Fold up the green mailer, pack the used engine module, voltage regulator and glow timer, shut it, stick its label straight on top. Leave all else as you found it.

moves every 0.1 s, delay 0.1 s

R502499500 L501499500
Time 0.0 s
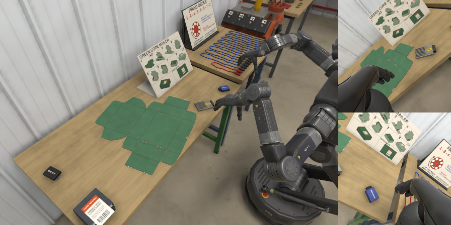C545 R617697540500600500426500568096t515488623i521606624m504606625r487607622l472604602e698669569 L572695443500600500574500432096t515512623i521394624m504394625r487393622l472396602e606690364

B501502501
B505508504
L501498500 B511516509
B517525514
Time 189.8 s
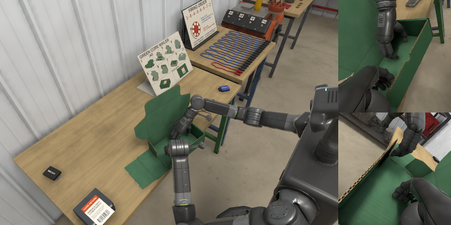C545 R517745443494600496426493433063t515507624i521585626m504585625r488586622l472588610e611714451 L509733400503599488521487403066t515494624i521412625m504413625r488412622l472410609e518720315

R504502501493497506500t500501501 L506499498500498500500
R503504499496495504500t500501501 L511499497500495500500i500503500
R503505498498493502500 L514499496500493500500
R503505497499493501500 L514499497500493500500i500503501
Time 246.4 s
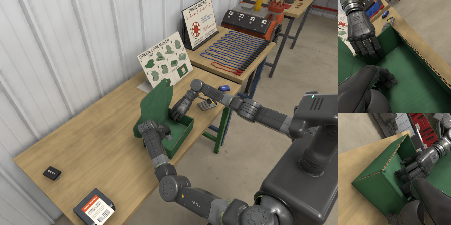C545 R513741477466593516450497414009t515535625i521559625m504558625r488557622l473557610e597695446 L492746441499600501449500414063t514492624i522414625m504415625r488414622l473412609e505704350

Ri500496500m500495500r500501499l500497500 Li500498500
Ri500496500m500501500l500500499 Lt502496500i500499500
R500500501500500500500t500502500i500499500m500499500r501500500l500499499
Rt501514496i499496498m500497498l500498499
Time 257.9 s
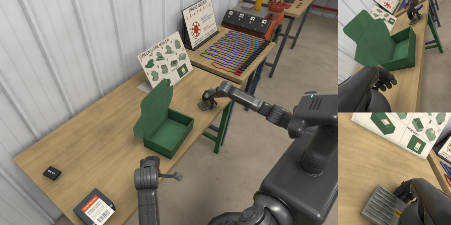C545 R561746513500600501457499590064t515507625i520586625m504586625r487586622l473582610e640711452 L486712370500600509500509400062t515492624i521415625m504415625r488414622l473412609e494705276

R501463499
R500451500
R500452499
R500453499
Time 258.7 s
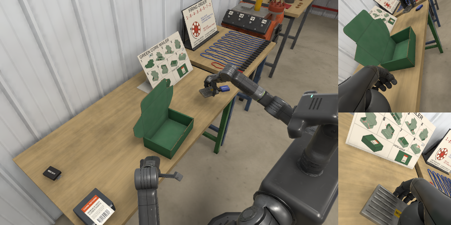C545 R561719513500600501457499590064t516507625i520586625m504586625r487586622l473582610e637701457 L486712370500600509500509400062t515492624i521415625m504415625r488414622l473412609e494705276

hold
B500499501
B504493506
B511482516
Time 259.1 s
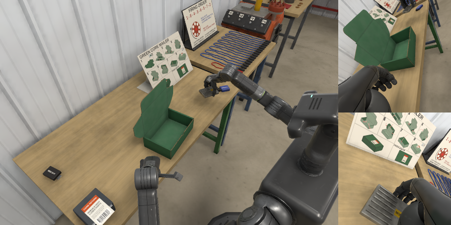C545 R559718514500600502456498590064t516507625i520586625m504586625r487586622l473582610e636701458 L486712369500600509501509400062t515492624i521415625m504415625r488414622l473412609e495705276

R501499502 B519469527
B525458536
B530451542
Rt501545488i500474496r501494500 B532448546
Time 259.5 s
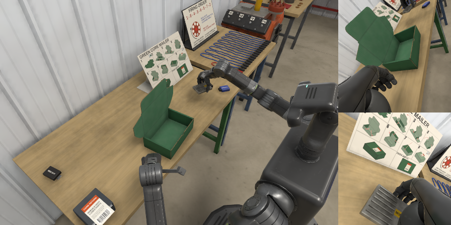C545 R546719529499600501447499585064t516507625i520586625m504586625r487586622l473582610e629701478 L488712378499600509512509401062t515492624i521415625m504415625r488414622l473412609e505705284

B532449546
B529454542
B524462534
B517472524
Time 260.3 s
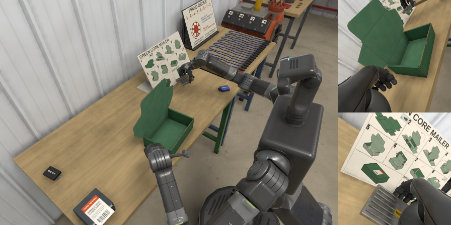C545 R526719542499600501437498577064t515507624i521586625m504586625r488586622l473582610e613701507 L488712385498600509525509403062t515492624i521415625m504415625r488414622l473412609e519705295

hold
hold
hold
hold
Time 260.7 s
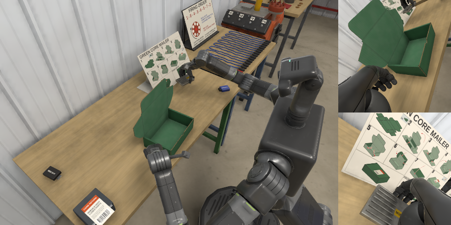C545 R526719543499600501437499577064t515507624i521586625m504586625r488586622l473582610e613701506 L488712385498600508525508403062t515492624i521415625m504415625r488414622l473412609e519705296

hold
hold
hold
R503497479500488501500
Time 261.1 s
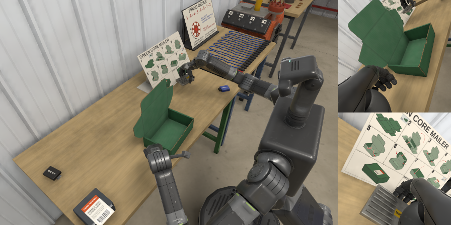C545 R526719542499600501436499577064t515507624i521586625m504586625r488586622l473582610e613701507 L488712385498600508525509403062t515492624i521415625m504415625r488414622l473412609e519705296

R505496457500477503500
R506495445500471504500
R506495445500471503500
R506495446499470503500
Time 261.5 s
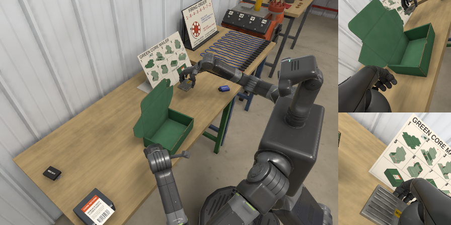C545 R528718523495600501414495550064t515507624i521586625m504586625r488586622l473582610e622705507 L488712385498600508524509403062t515492624i521415625m504415625r488414622l473412609e519705296

R505495447499470503500
R506496447499470503500
R505495446499471503500
R504496447499471503500
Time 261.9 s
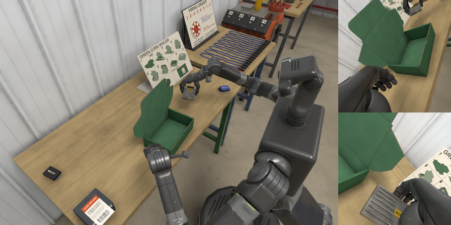C545 R530717501492600497401492511064t515507624i521586625m504586625r488586622l473582610e627707506 L488712385498600508525509403062t515492624i521415625m504415625r488414622l473412609e519705296

R500496448499470504500
R495497452499470503500
R489498455499471503500
R482498459499471503500
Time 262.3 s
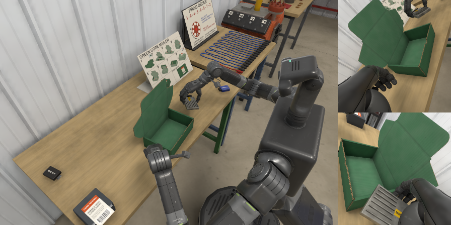C545 R527716479489599491408487464064t515507624i521586625m504586625r488586622l473582610e622709504 L488712385498600508525509403062t515492624i521415625m504415625r488414622l473412609e519705296

R477499461499471504500
R472500464500471504500
R469501466500471503500
R466503467500471503500
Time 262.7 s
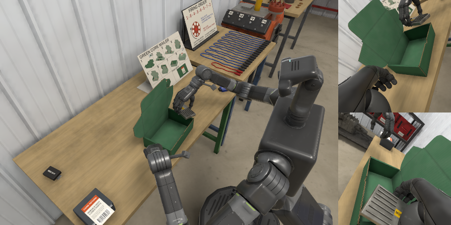C545 R517717466489599487427484433064t515507624i521586625m504586625r488586622l473582610e605709498 L488712385498600508525509403062t515492624i521415625m504415625r488414622l473412609e519705296

R467509469501473502500
R475525479504481499500
R484541490508490496500
R493551498509496495500
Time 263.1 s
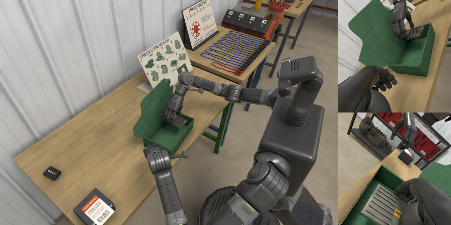C545 R506727457495599490449489415064t515507624i521586625m504586625r488586622l473582610e590708490 L488712385498600508525509403062t515492624i521415625m504415625r488414622l473412609e519705296

R496549501509499496500
R499538502
R500527501503501499500t501535494i500480498m500489499r500495500
R501514501t500512500i500493500m500496500r500498500
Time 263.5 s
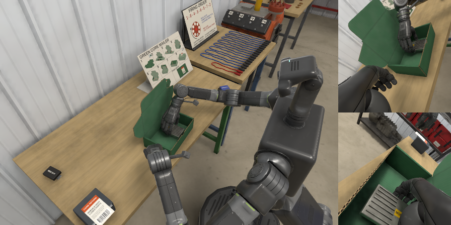C545 R505745457499600498449498414064t515507624i521586625m504586625r488586622l473582610e589712486 L488712385498600508524509403062t515492624i521415625m504415625r488414622l473412609e519705296

Rt500499500i500501500m500501500r500501500
Rt500499500m500501500r500502500l500502500
Rt500499500i500502500m500502500r500502500l500503500
Rt500499500i500502500m500502500r500503500l500503500
Rt500495499i500506500m500505500r500506500l500505500
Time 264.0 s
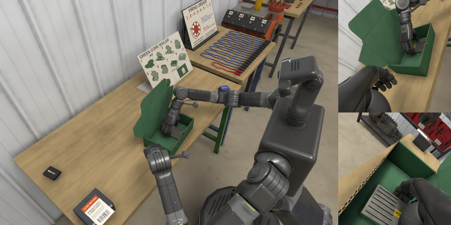C545 R504746457499600499449499414069t516504624i521588625m504588626r488588622l472585610e589712486 L488712385498600508525509403062t515492624i521415625m504415625r488414622l473412609e519705296

Rt500494500i500508500m500507500r500507500l500507498
Rt500497500i500504500m500504500r500503500l500506498
Ri500499500m500500499r500499500l500504499
Rt500502500m500498500l500503499
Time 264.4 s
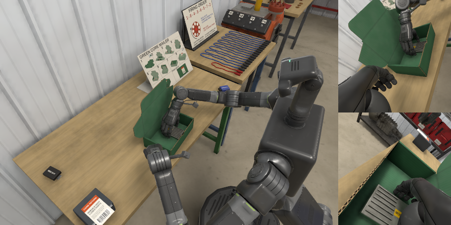C545 R504746457499600499449499414080t515499624i521594626m504594626r488594622l472592608e589712486 L488712385498600508525509403062t515492624i521415625m504415625r488414622l473412609e519705296

Rm500499500l500501500
Rt500501500
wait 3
R502477500496500502500
R503456500493500504500
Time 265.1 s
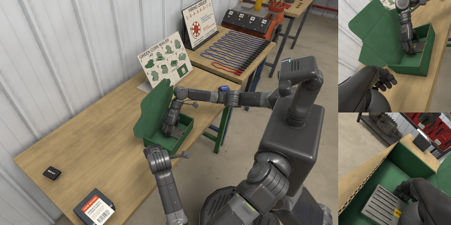C545 R505743457499600497449497414077t515501624i521592626m504592625r488593622l472594608e590712487 L488712385498600508525509403062t515492624i521415625m504415625r488414622l473412609e519705296

R504444501492500506500
R508447502492501505500t500504500i500498500m500497500r500498500l500498501
R517454510494506504500t500505501i500499500m500499500r500497500
R527465518496512502500t500516501i500493501m500496500e528497522 L501499500
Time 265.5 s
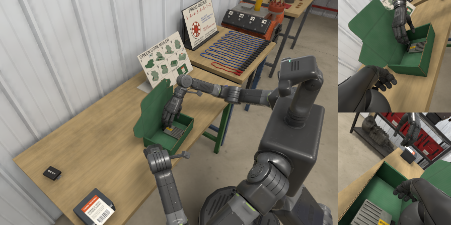C545 R507722458491599487447484417073t516504624i521591626m504591625r488591622l472592608e592708492 L488712385498600509525509403062t515492624i521415625m504415625r488414622l473412609e519705296

R536479524498516500500t500502500i500499500m500499500 L501499500
R539488527500518498500t500509500i500496500m500497500
R540494528501518497500t499493499i500501499m500500499 L501499499
R539495528501518498500m500501500 L500499499
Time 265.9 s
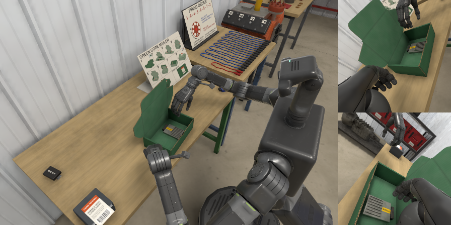C545 R524715471489599489426485435064t515509625i521588625m504589625r488590622l472592608e610709501 L488712385498600508524509403062t515492624i521415625m504415625r488414622l473412609e519705296

R539495528501518498500m500501500 L500499499
R539494528501519498500t500497500i500501500 L500499499
R539494528501519497500
R539495527501519497500
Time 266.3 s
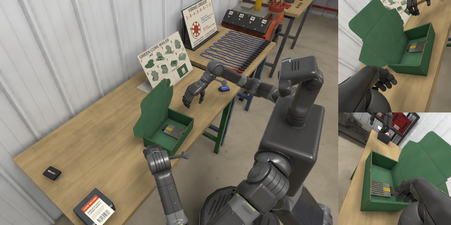C545 R538714481489599493412488454070t515504624i521589625m504590625r488590622l472592608e629707507 L488712384498600508524509403062t515492624i521415625m504415625r488414622l473412609e519705296

R539495528502519497500 L500499499
R537495526502517498500
R523496516501510499500
R509498506500504499500
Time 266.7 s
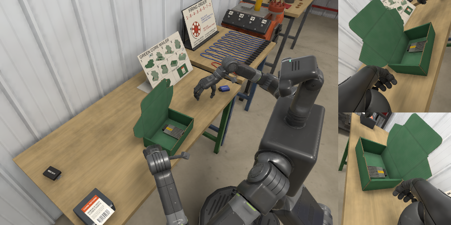C545 R552712491491600498404490475070t515504625i521589625m504590625r488590622l472592608e647701509 L488712384498600508524509403062t515492624i521415625m504415625r488414622l473412609e519705295

hold
hold
hold
hold
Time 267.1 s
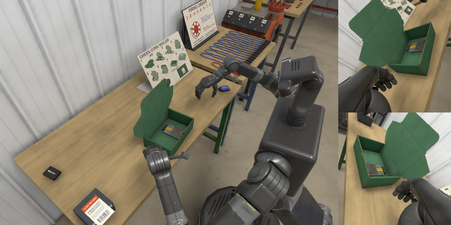C545 R552712492491600498403491476070t515504625i521589625m504590625r488590622l472592608e647701509 L488712384498600508525509403062t515492624i521415625m504415625r488414622l473412609e519705295

hold
hold
L500499500
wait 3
B499502496
B495507484
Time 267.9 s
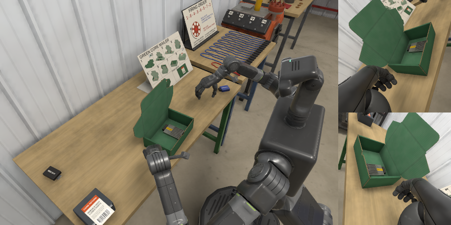C545 R552712492491600497403491476070t515504625i521589625m504590625r488590622l472592608e647701509 L488712385498600508524508403062t515492624i521415625m504415625r488414622l473412609e519705296

B491515467
B486523451
B483530439
B481533432
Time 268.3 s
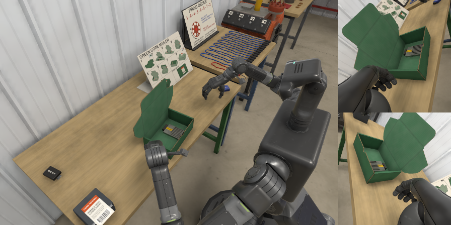C545 R566712489491600498401491488070t515504625i521589625m504590625r488590622l472592608e663701494 L489712391499600508512509401062t515492624i521415625m504415625r488414622l473412609e509705298

B481534430
B481532433
R500500501 B484528440
B487522453
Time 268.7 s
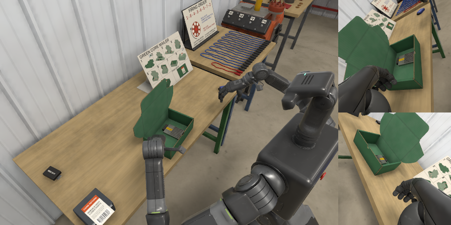C545 R588711479491600501401491509070t515504625i521589625m504590625r488590622l472592608e683701467 L492712400501600509491509401062t515492624i521415625m504415625r488414622l473412609e494705305

B491515469
B496506486
hold
hold
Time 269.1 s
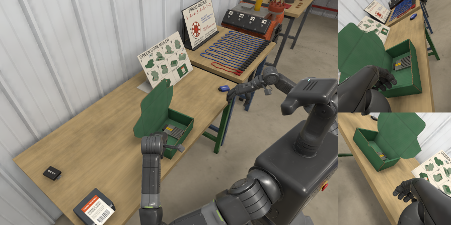C545 R592712477491600501401491513070t515504625i521589625m504590625r488590622l472592608e688701459 L493712401501600509487509401062t515492624i521415625m504415625r488414622l473412609e489705308

hold
hold
hold
hold
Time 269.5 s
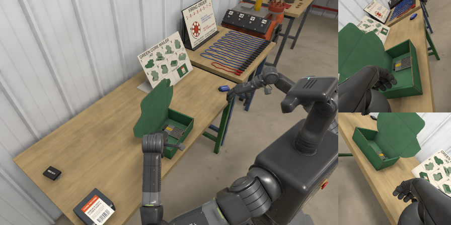C545 R592712478491600501401491513070t515504625i521589625m504590625r488590622l472592608e687701459 L493712402501600508487509401062t515492624i521415625m504415625r488414622l473412609e489705308

hold
hold
R501501516500507500500t500501500i500498500r500498500l500498501
R501502532499515499500t501509500i500495500m500497500
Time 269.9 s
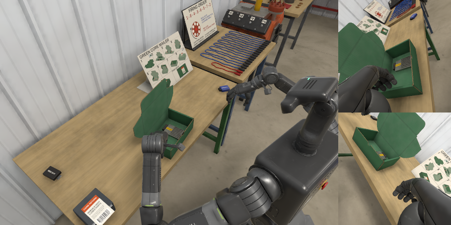C545 R592712480491600501402491516070t515504625i521589625m504590625r488590622l472591609e687701459 L493712402501600509487509401062t515492624i521415625m504415625r488414622l473412609e489705308

R502503540499518499500t500502500i500498500m500499500
R502503540500518499500t500510500i500495500m500496500
R502503540500518499500t500497500i500502500m500499500
R501503539500518499500i500502500
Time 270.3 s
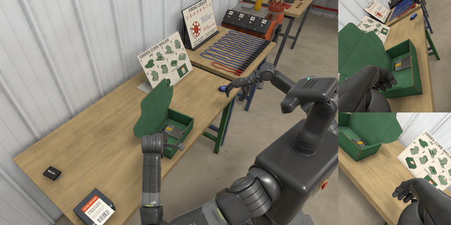C545 R593714497493600502409493541059t515512625i521584625m504586625r488588622l472590609e683701461 L493712402501600508487509401062t515492624i521415625m504415625r488414622l473412609e489705308

R501503539500519499500m500501500
R502503540500519499500
R502502540500518499500
R502503540500518499500
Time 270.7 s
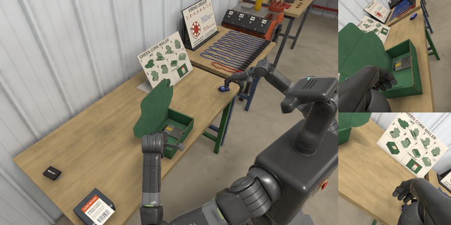C545 R593715515496600502425495566066t515507625i521587625m504587625r488588622l472590609e676701464 L493712402501600508487509401062t515492624i521415625m504415625r488414622l473412609e489705308

R501503539500518499500
R501503540500519499500
R501502540500519499500
R502502540500518499500
